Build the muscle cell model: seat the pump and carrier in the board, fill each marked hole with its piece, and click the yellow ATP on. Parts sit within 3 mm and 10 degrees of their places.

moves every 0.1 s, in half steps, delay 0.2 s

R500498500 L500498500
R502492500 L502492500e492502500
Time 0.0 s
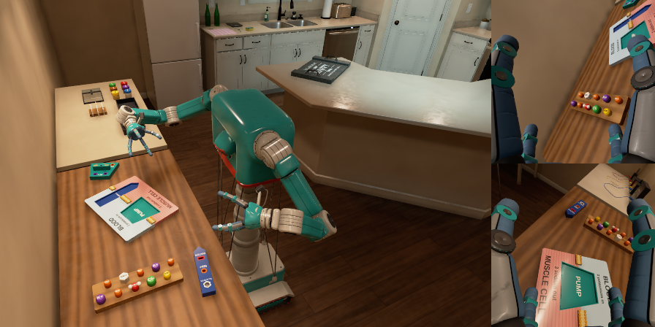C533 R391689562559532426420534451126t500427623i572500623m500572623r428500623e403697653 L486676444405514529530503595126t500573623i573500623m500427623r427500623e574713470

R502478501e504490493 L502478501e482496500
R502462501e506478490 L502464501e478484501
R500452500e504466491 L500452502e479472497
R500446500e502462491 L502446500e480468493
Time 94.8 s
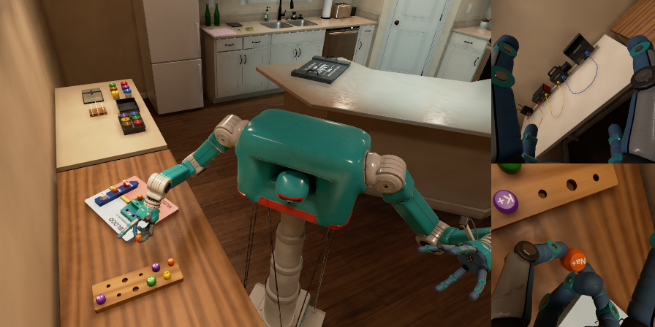C533 R404727469462582457425500566020t500483622i594500610m500517623r517500579e450704556 L624658379409514461461503592126t500573623i573500623m500427623r427500623e667701450

R483496591500536500500e545492549
R483498591500536500500e544492545
R483498591500536500500e544494536
R483498591502538501500e545494532
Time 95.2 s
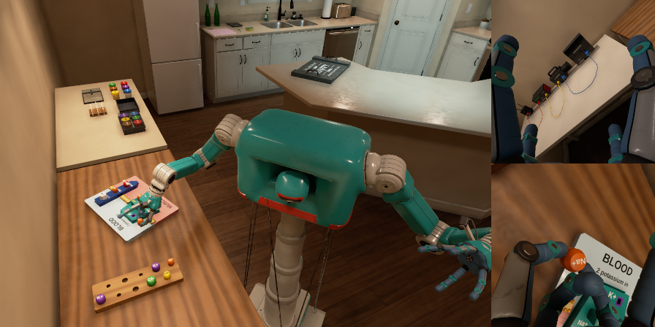C533 R400727490452582469446500584020t500483622i594500610m500517623r517500579e460703566 L624658379409514461461503592126t500573623i573500623m500427623r427500623e667701450

R481496591502538501500e542494527
R481496591500536500500e539494523
R483500591500536500500e538494521
R481508591500534500500
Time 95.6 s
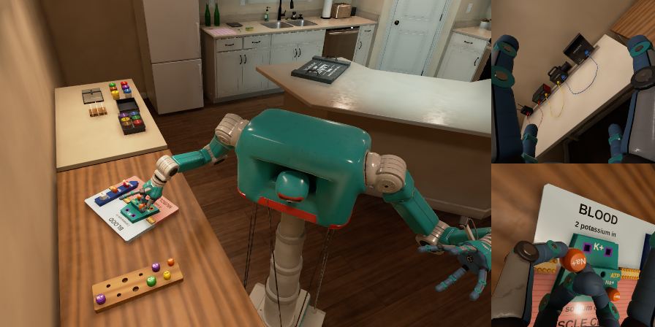C533 R397726511445582484472499596020t500483622i594500610m500517623r517500579e470701573 L624658379409514461461503592126t500573623i573500623m500427623r427500623e667701450

R480516587500530500500
R486524567502520500500
R493526545
R497514521500502502500
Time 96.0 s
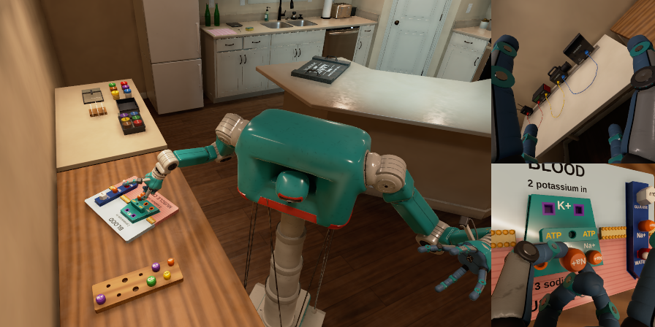C533 R393730529443582497493499600020t500483622i594500610m500517623r517500579e477701576 L624658379409514461461503592126t500573623i573500623m500427623r427500623e667701450

R500502506
hold
hold
hold
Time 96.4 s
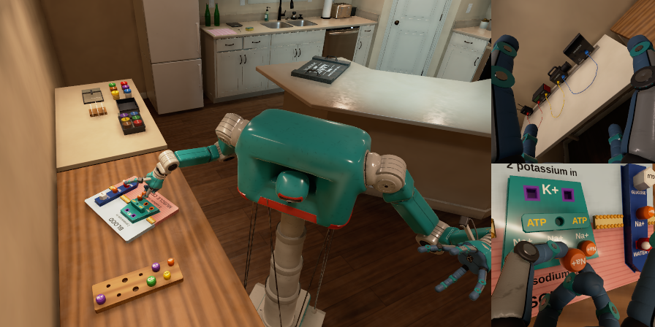C533 R393732532443582498494499600020t500483622i594500610m500517623r517500579e480700577 L624658379409514461461503592126t500573623i573500623m500427623r427500623e667701450

R500498498
hold
R500498498
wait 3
R500508498502502500500
R499520496504504499500
R500524498e500506492
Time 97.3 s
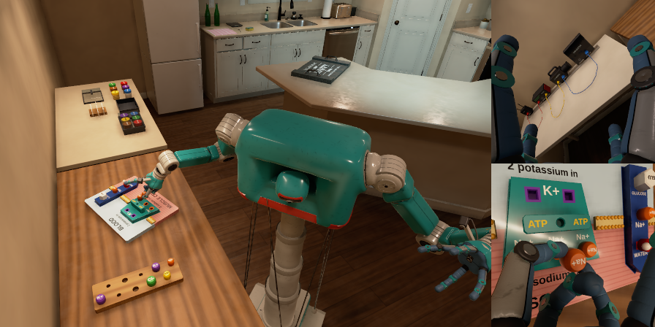C533 R393732532443582498494499600020t500483622i594500610m500517623r517500579e480701577 L624658379409514461461503592126t500573623i573500623m500427623r427500623e667701450

R500520498502502500500e501504498
R500516500
R500512500
R500510500
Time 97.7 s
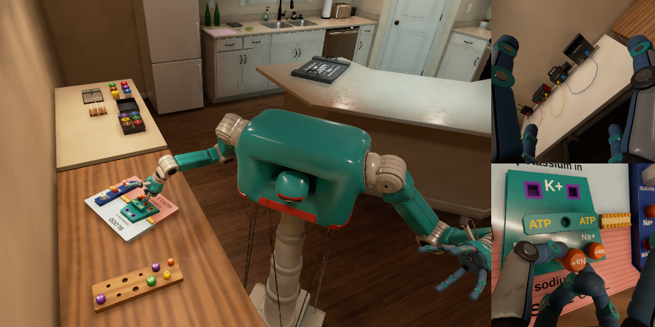C533 R392738531443582501496497600020t500483622i594500610m500517623r517500579e480702575 L624658379409514461461503592126t500573623i573500623m500427623r427500623e667701450

R500508500
R500506500
R500506500
hold
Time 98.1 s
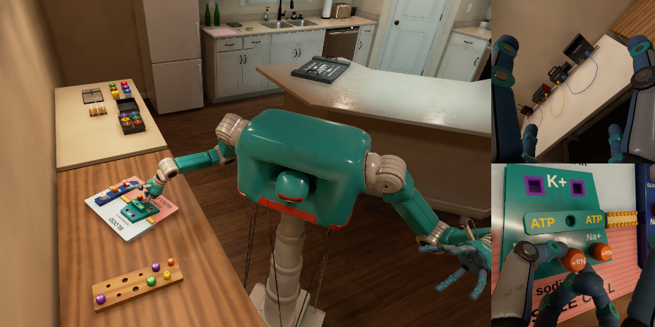C533 R392740532443582501496496600020t500483622i594500610m500517623r517500579e480703574 L624658379409514461461503592126t500573623i573500623m500427623r427500623e667701450

hold
hold
R500504500
R500510500
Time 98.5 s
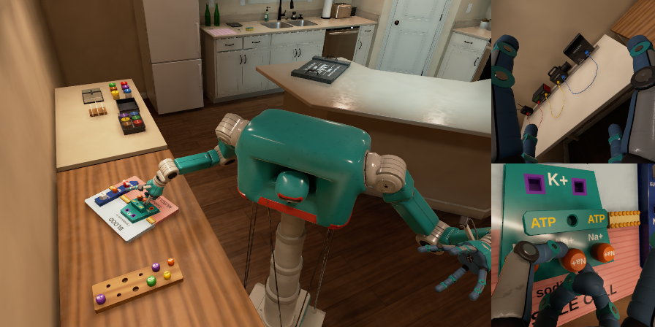C533 R392741532443582501496497600020t500483622i594500610m500517623r517500579e481703574 L624658379409514461461503592126t500573623i573500623m500427623r427500623e667701450

hold
hold
R500498500
hold
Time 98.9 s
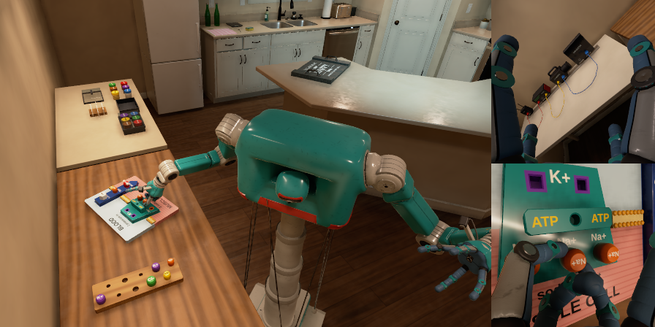C533 R392743532443582501496497600020t500483622i594500610m500517623r517500579e481704573 L624658379409514461461503592126t500573623i573500623m500427623r427500623e667701450

Rt500495500m500506500
Rt500489500m500510500
Rt500486499m500509499
Rt500494500m500506500
Rt500502501m500500501
Rt500507501m500497501
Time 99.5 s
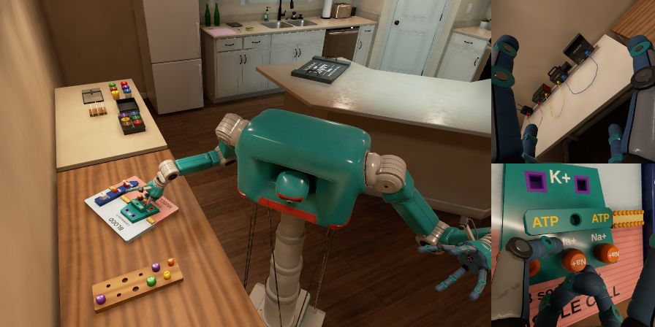C533 R392743531443582501496497600038t500472622i594500610m500524622r517500579e481704573 L624658379409514461461503592126t500573623i573500623m500427623r427500623e667701450

hold
hold
hold
Rm500499500
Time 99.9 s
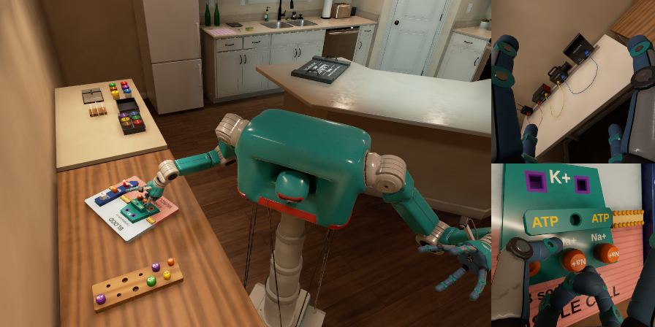C533 R392743532443582501496497600031t500478623i594500610m500523623r517500579e481704573 L624658379409514461461503592126t500573623i573500623m500427623r427500623e667701450

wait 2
R500476500
R503454495500498500500
R517456475500486500500e487484516
R528468456500474498500
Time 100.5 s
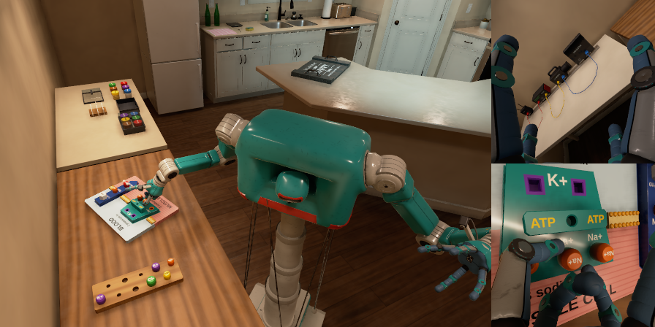C533 R393738531443582500496497600030t500479623i594500610m500522623r517500579e480703574 L624658379409514461461503592126t500573623i573500623m500427623r427500623e667701450

R534482444501466498500
R536494439501464498500
R536498437500464498500
R536498437500464498500
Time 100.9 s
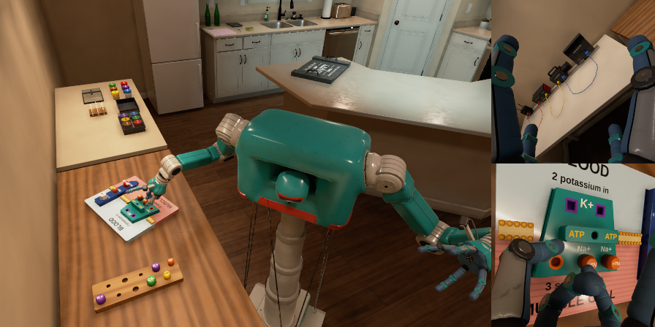C533 R400734519446583488473496596030t500479623i594500610m500522623r517500579e478700577 L624658379409514461461503592126t500573623i573500623m500427623r427500623e667701450

R536498439500464498500e481490505
R536498439500464498500
R536498439500464498500
R536498437500464498500
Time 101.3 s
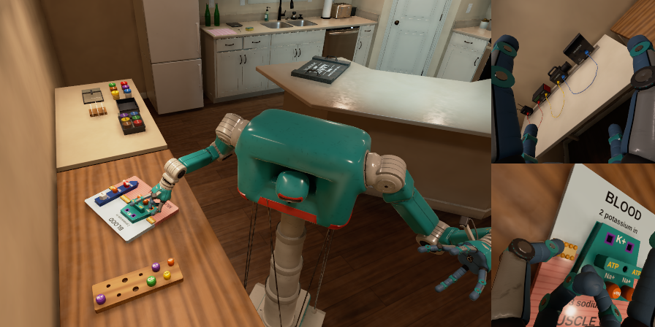C533 R408734505452584474447497585030t500479623i594500610m500522623r517500579e474699578 L624658379409514461461503592126t500573623i573500623m500427623r427500623e667701450

R536498437501464498500
R536498437501464498500
R536498439500464498500e459496485
R535498440500464498500
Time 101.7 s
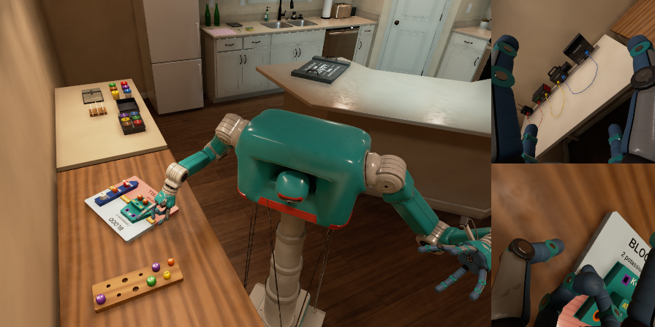C533 R416734491463585463426497567030t500479623i594500610m500522623r517500579e468699575 L624658379409514461461503592126t500573623i573500623m500427623r427500623e667701450

R535498440500464498500
R536498437500464498500
R536496437500464498500
R534496438501464498500
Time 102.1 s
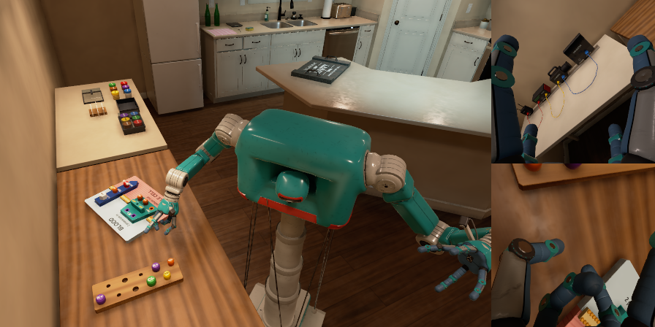C533 R424734477475585454410498544030t500479623i594500610m500522623r517500579e458699570 L624658379409514461461503592126t500573623i573500623m500427623r427500623e667701450

R535498440501464498500
R533498442500466498500
R529498452500472498500
R522498464500478498500
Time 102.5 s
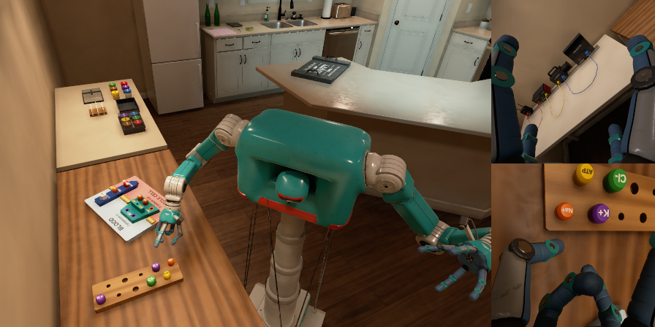C533 R431734465488586450402499522030t500479623i594500610m500522623r517500579e451700562 L624658379409514461461503592126t500573623i573500623m500427623r427500623e667701450

R512496481500488500500
R503498495500496500500
R500498500
hold
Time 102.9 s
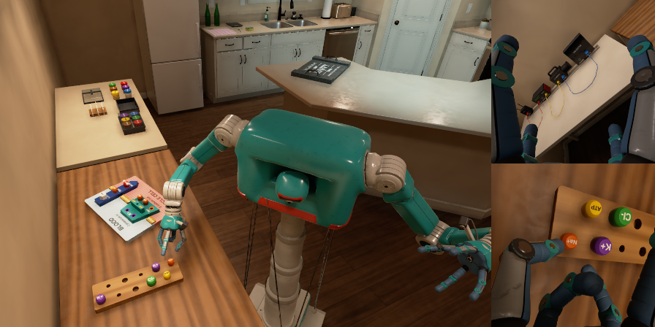C533 R435734458496586449400500508030t500479623i594500610m500522623r517500579e445701556 L624658379409514461461503592126t500573623i573500623m500427623r427500623e667701450

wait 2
R500506492
R501516485
R500524482
R498530482
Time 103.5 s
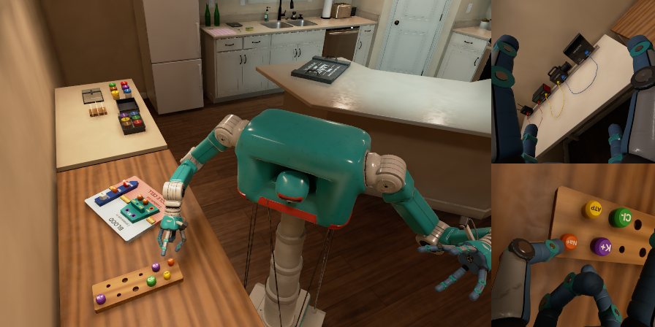C533 R435735457496586449400500508030t500479623i594500610m500522623r517500579e446702555 L624658379409514461461503592126t500573623i573500623m500427623r427500623e667701450

R499532486
R500532492
R499526496
R500518500
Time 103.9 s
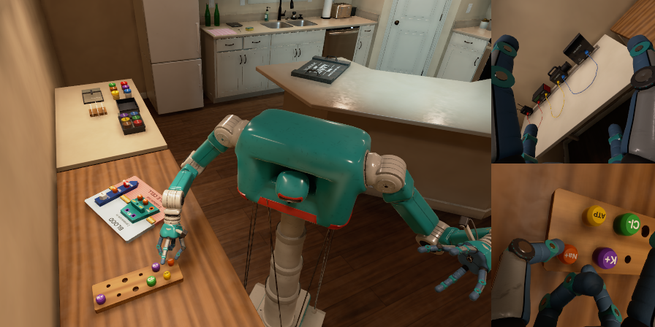C533 R435743453496586449400500508030t500479623i594500610m500522623r517500579e448705551 L624658379409514461461503592126t500573623i573500623m500427623r427500623e667701450

R500508500
hold
hold
hold
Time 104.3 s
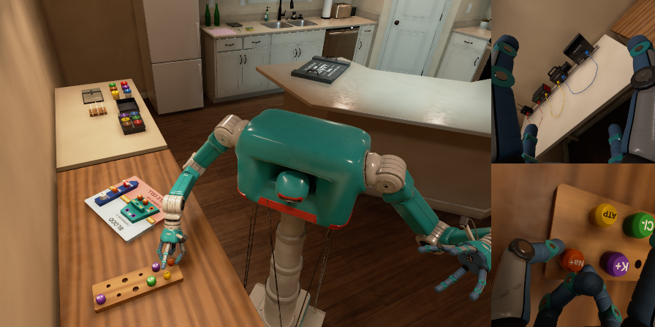C533 R435746453496586449400500508030t500479623i594500610m500522623r517500579e448706551 L624658379409514461461503592126t500573623i573500623m500427623r427500623e667701450

R500498502
Rt500505500m500495500
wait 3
Rm500497500
Rt500502500m500496499
